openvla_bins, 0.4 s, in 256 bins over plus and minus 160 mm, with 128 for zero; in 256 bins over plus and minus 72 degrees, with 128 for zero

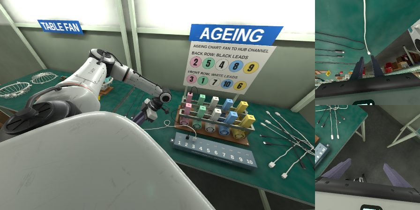R 465 321 60, 25 68 69, 22 65 -72, 128. L -142 115 614, -69 63 35, 23 65 -72, 28. Base. Head 52 42. Camera 561, 0 -74 -67

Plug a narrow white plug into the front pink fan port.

128 128 128 128 128 128 255 97 156 139 126 115 126 55 128 128 128 128 128
